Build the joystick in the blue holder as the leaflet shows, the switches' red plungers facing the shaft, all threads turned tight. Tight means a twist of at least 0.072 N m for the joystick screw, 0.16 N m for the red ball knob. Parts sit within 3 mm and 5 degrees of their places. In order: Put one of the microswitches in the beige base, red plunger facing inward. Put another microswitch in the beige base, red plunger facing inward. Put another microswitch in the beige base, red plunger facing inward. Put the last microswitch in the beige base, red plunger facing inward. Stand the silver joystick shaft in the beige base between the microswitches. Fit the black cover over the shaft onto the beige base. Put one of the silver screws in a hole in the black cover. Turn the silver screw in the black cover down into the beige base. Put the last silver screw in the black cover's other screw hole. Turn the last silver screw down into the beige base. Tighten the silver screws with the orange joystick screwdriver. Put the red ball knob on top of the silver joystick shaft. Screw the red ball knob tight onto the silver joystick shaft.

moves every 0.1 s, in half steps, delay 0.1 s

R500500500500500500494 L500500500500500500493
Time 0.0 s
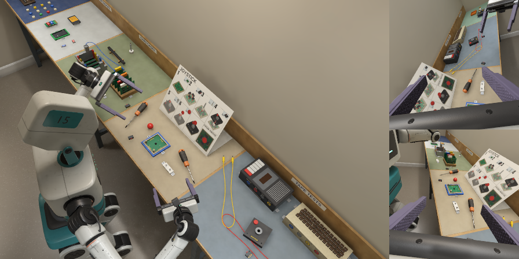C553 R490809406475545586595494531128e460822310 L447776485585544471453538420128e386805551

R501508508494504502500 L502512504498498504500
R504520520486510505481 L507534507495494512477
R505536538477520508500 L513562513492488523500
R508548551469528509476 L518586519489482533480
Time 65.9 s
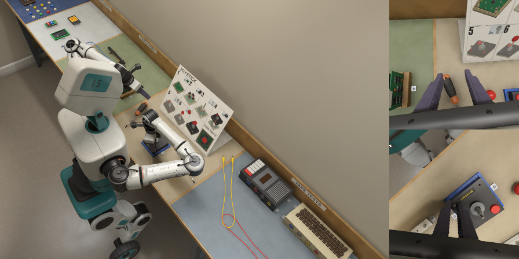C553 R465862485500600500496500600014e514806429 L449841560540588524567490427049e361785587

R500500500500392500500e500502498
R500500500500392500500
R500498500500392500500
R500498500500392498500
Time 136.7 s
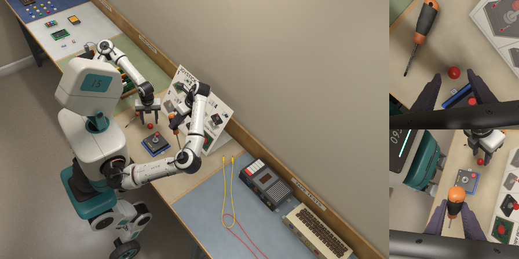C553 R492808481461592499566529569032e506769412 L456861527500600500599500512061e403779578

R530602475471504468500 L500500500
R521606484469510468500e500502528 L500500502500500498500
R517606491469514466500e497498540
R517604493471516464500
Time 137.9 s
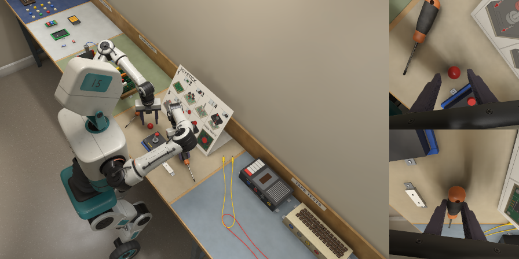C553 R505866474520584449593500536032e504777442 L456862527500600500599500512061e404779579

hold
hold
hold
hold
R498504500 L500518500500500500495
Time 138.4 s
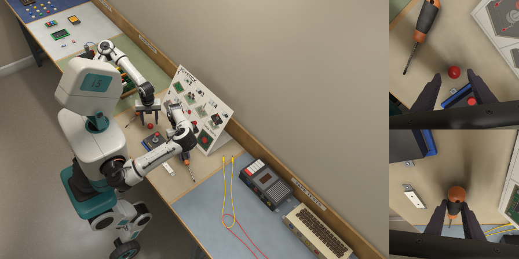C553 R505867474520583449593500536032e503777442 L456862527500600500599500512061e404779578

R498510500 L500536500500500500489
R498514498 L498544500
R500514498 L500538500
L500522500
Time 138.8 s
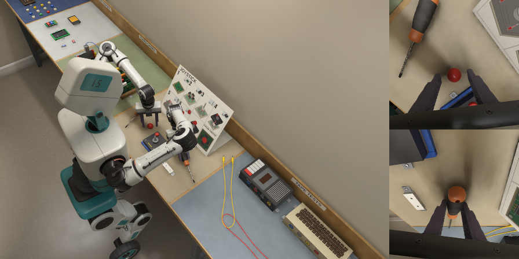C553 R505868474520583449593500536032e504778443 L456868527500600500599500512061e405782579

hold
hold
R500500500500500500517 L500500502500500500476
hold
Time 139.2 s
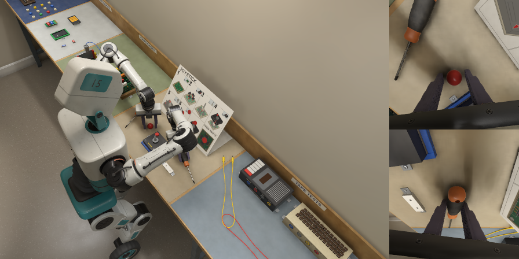C553 R505870474520583449593500536032e504779443 L456871527500600500599500512050e406784579

L500500500
hold
hold
hold
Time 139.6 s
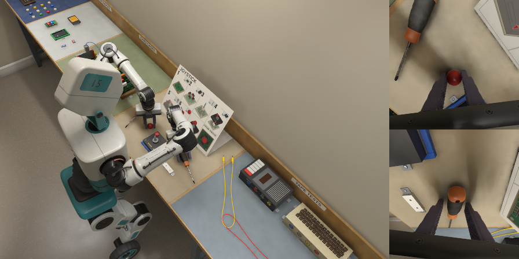C553 R505870474520583448593500536049e504779443 L456871527500600500599500512033e406784579

R498478500
R500460500502502498500 L500496500
R502456498515512489500 L500482500500502500500
R505462494529524482500 L502460498500504500500
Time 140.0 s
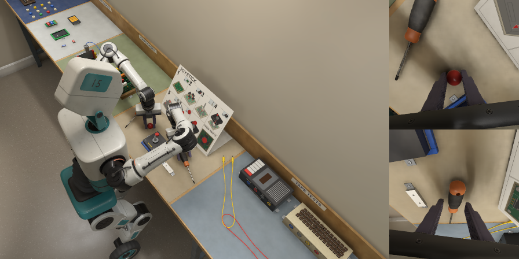C553 R505863474521585452595495532049e503774439 L456869527500600500599500512033e405783579

R509466489538532477500 L501436494500506500500e489466491
R511468485544538474500 L503418488500508500500
R511468483546540476500 L510412471500512500500
R510468481548540480500e491468398 L514420455500514500500
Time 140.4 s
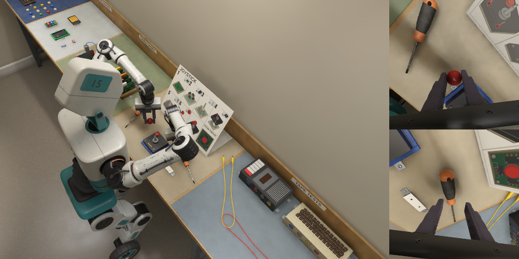C553 R507856471527593474596472500049e504766420 L457853524500600500600500505033e404775576

R512470479549540484500 L521444434500512502500
R512468479549542488500 L527468419500512500500
R514470479549542490500 L529492413500512500500
R514468479549542492500 L527506417500510500500
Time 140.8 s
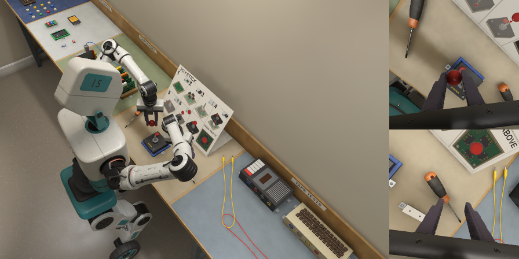C553 R509850467532595498588469465049e502763402 L462844510500600500600500497033e412770569

R512468479548540496500 L519514438500508500500
R510470481546536498500 L513518463
R509476485536528499500 L507512485498502498500
R507484489526518500500e489550445
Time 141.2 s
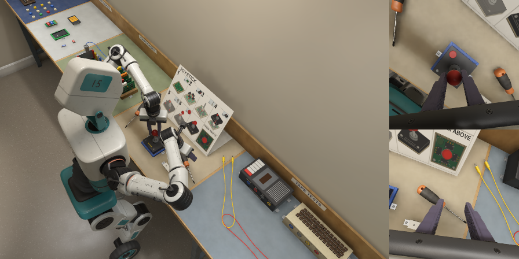C553 R512843463538590521573485433049e498771377 L466847498499600501600501492033e423770559

R503492494512510501500e498534472
L500500500
hold
hold
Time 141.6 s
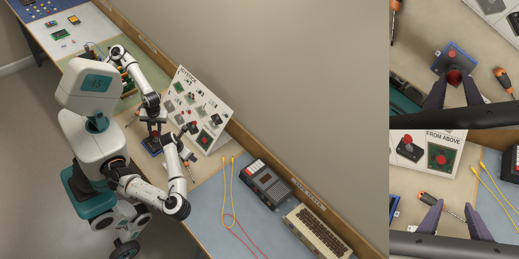C553 R513841462539588526568492427049e497778370 L466848498500600500600500492033e423770559

R500500500500500500500 L500508502
L498514502
L498516500
L500512500
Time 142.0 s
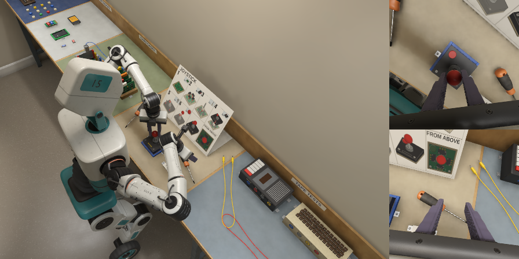C553 R513841462539588526568492427049e497778370 L466850498500600500600500492033e423771559

L500508500
hold
hold
hold
L500500500500508500500
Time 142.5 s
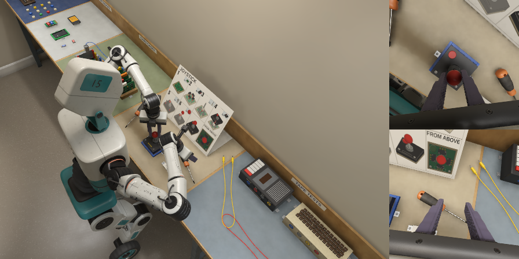C553 R513841462539588526568492427049e497778370 L466851498500600500600500492033e424771559

L500500500500546500500
L500500500500586500500
L500500500500604500500
L500500500500608502500
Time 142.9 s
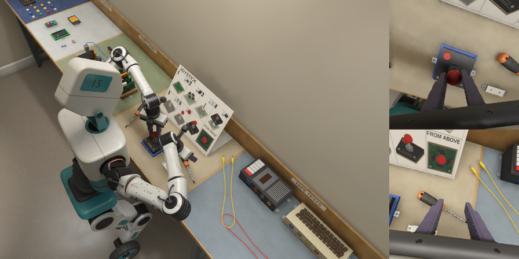C553 R513841462539588526568492427049e497778370 L466851498500600500581500442033e425776561

L500500500500610502500
L498500500500610500500e506520505
L498500500500608500500
L498500500500608500500
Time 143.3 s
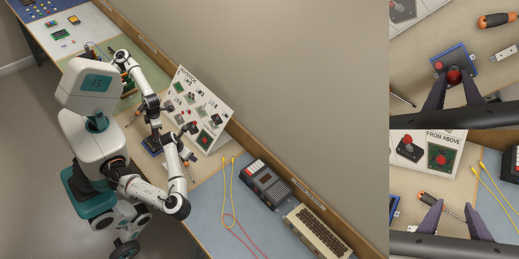C553 R513841462539588526568492427049e497778370 L466851498500600500513500401033e427781562

L500500500500610500500
L500500500500610500500
L500500500500608500500
L500500500500608500500
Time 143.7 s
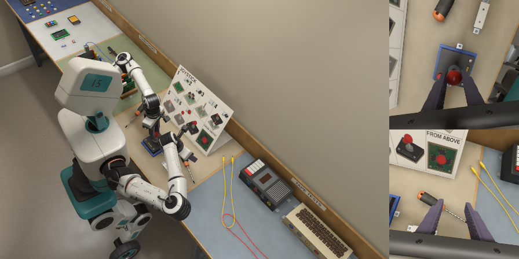C553 R513841462539588526568492427049e497778370 L466851498500600500445500417033e428785563

L500502500500610500500
L500502500500610500500
L500502500500610500500
L500502500500608500500e502514502
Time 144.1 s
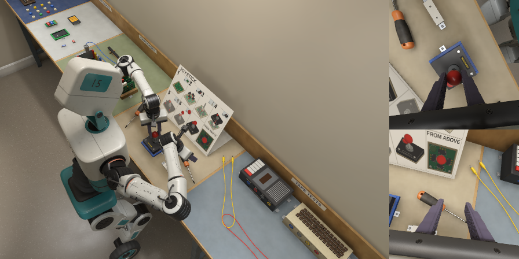C553 R513841462539588526568492427049e497778370 L466851498500600500400500494033e429791563

L500502500500608500500
L500502500500610500500
L500502500500610500500
L500502500500608500500
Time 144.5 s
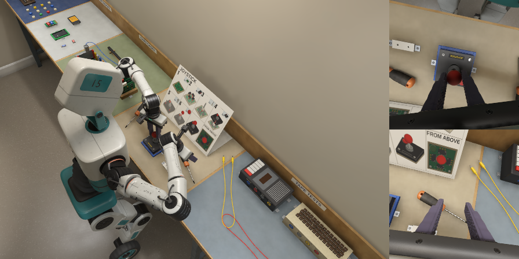C553 R513841462539588526568492427049e497778370 L466851498500600500428500569033e430795563

L500502500500608502500
L500502500500610502500
L500502500500610500500e496488502
L500502500500610500500
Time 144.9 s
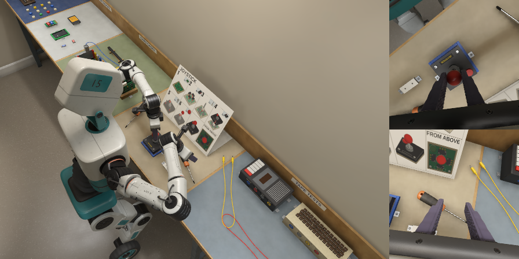C553 R513841462539588526568492427049e497778370 L466851498500600500501500600033e430796563

L500502500500610500500e498498502
L500502500500602500510
L500502500500570500509
L500502500500534500500
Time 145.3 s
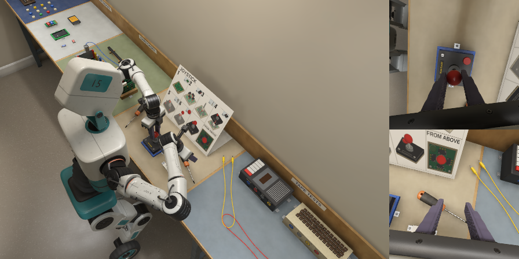C553 R513841462539588526568492427049e497778370 L466851498500600500562500578033e430796563

hold
L500502500500494500500
L500500500500454500500
L500498500500414500500
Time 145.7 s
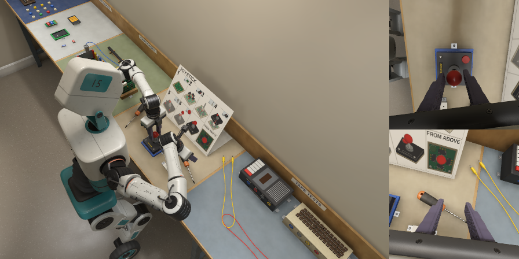C553 R513841462539588526568492427049e497778370 L466851498500600500564500577042e431797563

L500500500500396500500
L500500500500392500500
L500500500500392500500
L500500500500392500500e494482502
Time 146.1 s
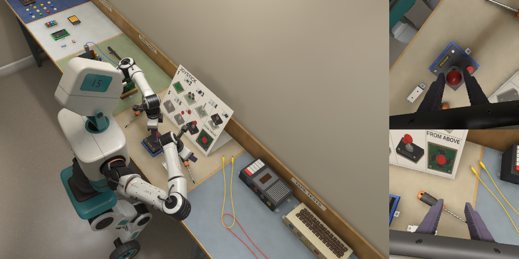C553 R513841462539588526568492427049e497778370 L466851498500600500482500598042e430794563

L500500500500392500500
L500498500500392500500
L500500500500392500500
L500500500500392498500e492478501
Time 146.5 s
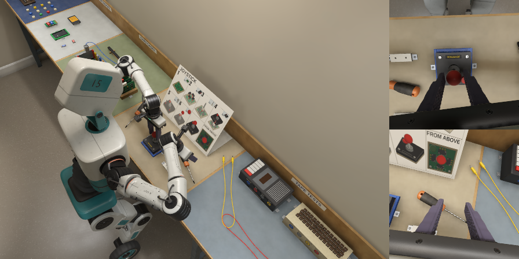C553 R513841462539588526568492427049e497778370 L466851498500600500416499555042e429790563

L500500500500392498500
L500500500498392500500
L500500500498392500500
L500500500500392500500
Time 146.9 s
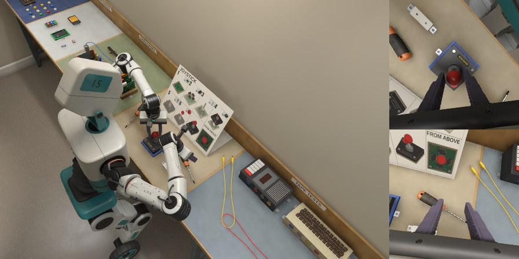C553 R513841462539588526568492427049e497778370 L466851498500600500401500487042e428786563

L500500500500392500500e494470495
L500500500500392500500
L500500500500392500500
L500500500500392500500
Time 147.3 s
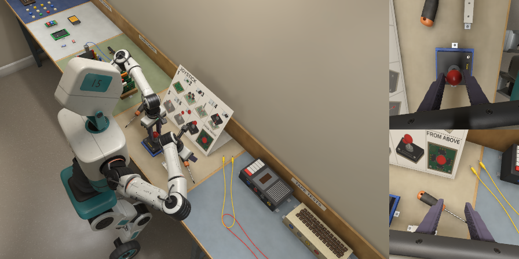C553 R513841462539588526568492427049e497777370 L466851498500600500442500419042e426781562

L500500500500392500500
L500498500500394500500
L500500500500394500500e491468489
L500500500500392500500
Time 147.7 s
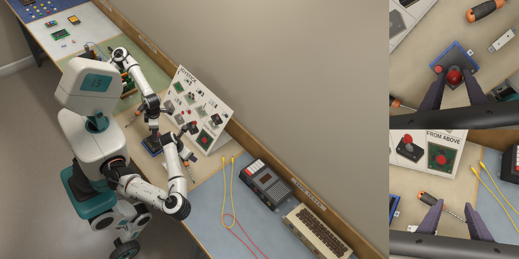C553 R513841462539588526568492427049e497778370 L466851498500600500528500404042e424774560

L500500500500392500500
L500500500500392500500
L500500500500392500500
L500500500500392500500
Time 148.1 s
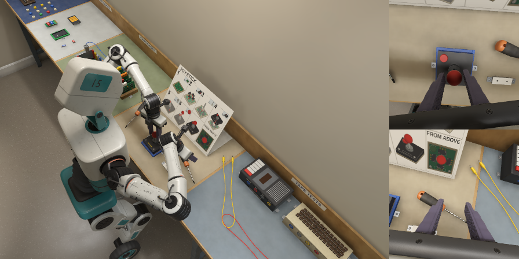C553 R513841462539588526568492427049e497778370 L466851498500600500584500446042e423769558

L500500498500392500500
L500498498500400500484
L500498500500432500500
L500500502500468500500
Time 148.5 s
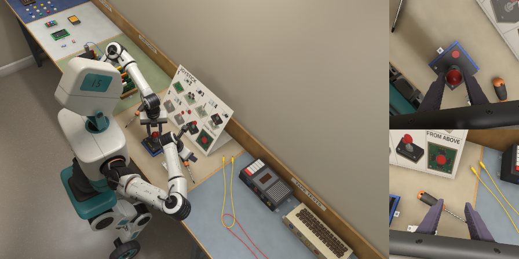C553 R513841462539588526568492427049e497778370 L466851498500600500598500522034e420762554

L500500500500490500500
hold
hold
L500502500500544500500
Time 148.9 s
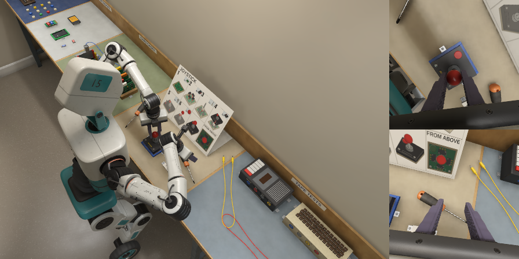C553 R513841462539588526568492427049e497778370 L466851498500600500596500527033e420761554

L500502500500588500500
L500502500500606500500
L500502500500608500500e509528515
L500502500500608500500
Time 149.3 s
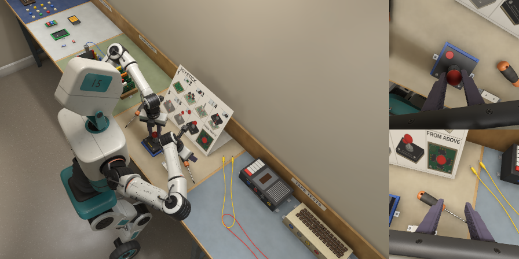C553 R513841462539588526568492427049e497778370 L466851498500600500590500456033e422767557

L500502500500608500500
L500502500500606500500
L500502500500606500500
L500502500500606500500
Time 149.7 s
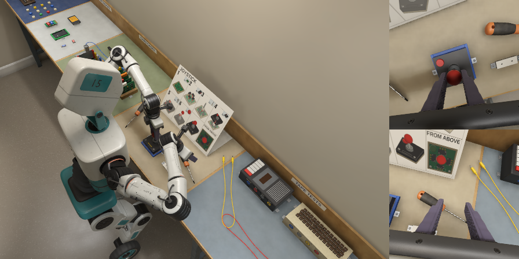C553 R513841462539588526568492427049e497778370 L466851498500600500531500405033e425774560

L500502502500606500500
L500502502500606500500
L500502500500606500500
L500502500500608500500e506520503
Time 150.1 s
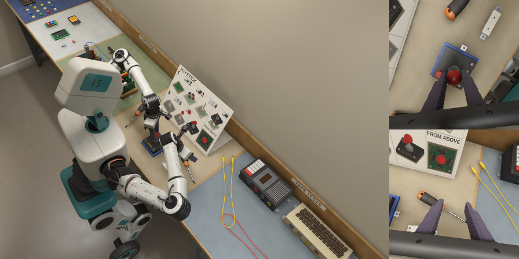C553 R513841462539588526568492427049e497778370 L466851498500600500463500407033e426779562

L500502500500608500500
L500502500500606500500
L500502500500606500500
L500502500500606500500
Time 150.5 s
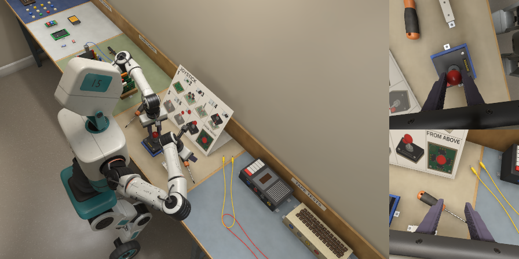C553 R513841462539588526568492427049e497778370 L466851498500600500404500472033e427785563

L500502500500606500500
L500502500500606500500
L500502500502608500500
L500502500502608500500e504514500
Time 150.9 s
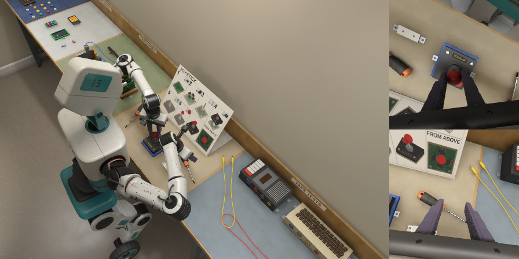C553 R513841462539588526568492427049e497778370 L466851498500600500408500540033e428789564

L500502500500606500500
L500502500500606500500
L500502500500606500500
L500502500500606500500
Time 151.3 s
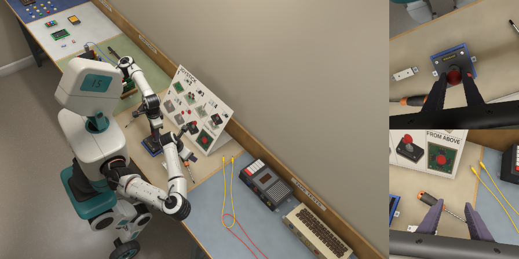C553 R513841462539588526568492427049e497778370 L466851498500600500475500597033e430793564

L500502500500606500500
L500502500500608500500
L500502500500602500510e502508500
L500502500500568500509
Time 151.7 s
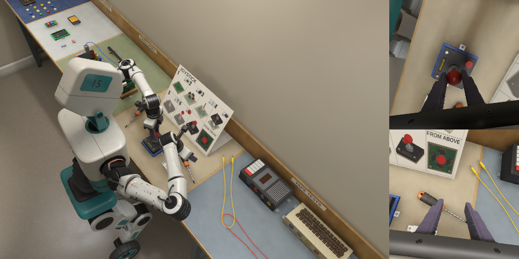C553 R513841462539588526568492427049e497778370 L466851498500600500551500586033e430797563

L500502500500532500500
hold
L500500500500494500500
L500500500500454500500
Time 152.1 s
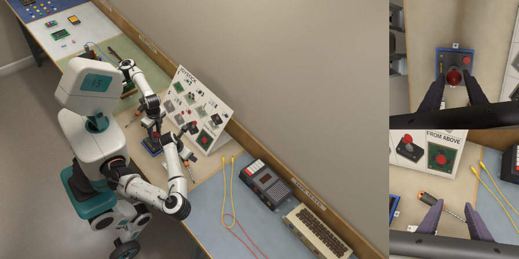C553 R513841462539588526568492427049e497778370 L466851498500600500562500578042e430797563

L500500500500414500500
L500500500500396500500
L500500500500392500500
L500500500500392500500
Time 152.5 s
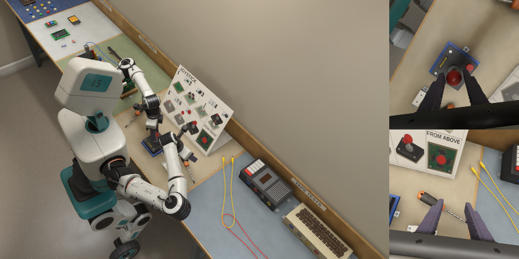C553 R513841462539588526568492427049e497778370 L466851498500600500505500600042e430795563

L500500500500392500500e494478501
L500500500500392500500
L500498500500392500500
L500498500498392500500
